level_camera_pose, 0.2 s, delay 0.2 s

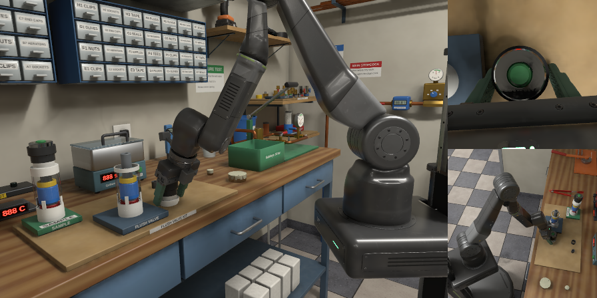R -159 287 802, -35 89 28, 62 0 78, 74. Base. Camera 321, -1 19 98, 100 3 0
R460572450465589528562500578074 B500500500

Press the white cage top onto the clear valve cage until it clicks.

R460572450465589528562500578047
